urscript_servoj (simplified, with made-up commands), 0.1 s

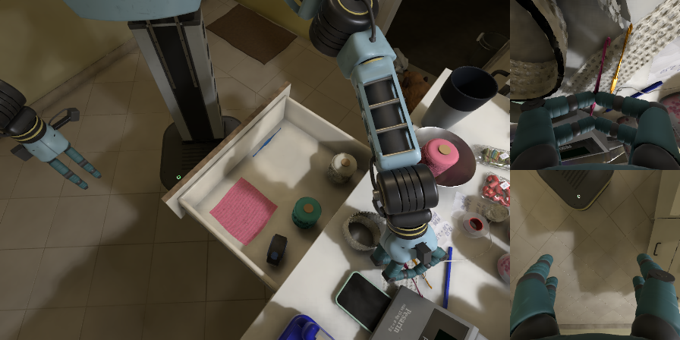R joints 98 56 -121 124 79 -67 24, 373 -200 151, 0 0 -100, 71 71 0, 112, tips 19 -66 131, 19 66 131, -19 66 131, -19 -66 131. L joints 70 43 -76 40 -119 52 108, 670 519 163, 44 30 -85, -28 94 19, 0, tips 19 7 108, 19 -7 108, -19 -6 108, -19 6 107. Torso joints 705. Camera 708 225 726, -44 2 -90, 7 100 -1
right: servoj([1.7051, 0.9774, -2.1180, 2.1620, 1.3784, -1.1653, 0.4160])
right: rq_move(0)
right: set_thumb([0.019, -0.066, 0.131])
right: set_index([0.019, 0.066, 0.131])
right: set_middle([-0.019, 0.066, 0.131])
right: set_ring([-0.019, -0.066, 0.131])
left: servoj([1.2143, 0.7502, -1.3302, 0.6907, -2.0791, 0.8989, 1.8881])
left: rq_move(255)
left: set_thumb([0.019, 0.007, 0.108])
left: set_index([0.019, -0.007, 0.108])
left: set_middle([-0.019, -0.006, 0.108])
left: set_ring([-0.019, 0.006, 0.107])
set_torso([0.705])

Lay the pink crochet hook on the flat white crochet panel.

right: set_middle([-0.019, 0.066, 0.132])
left: servoj([1.2160, 0.7575, -1.3343, 0.7062, -2.0920, 0.9005, 1.9116])
left: set_thumb([0.019, 0.005, 0.106])
left: set_index([0.019, -0.007, 0.109])
left: set_middle([-0.019, -0.005, 0.107])
left: set_ring([-0.019, 0.005, 0.106])
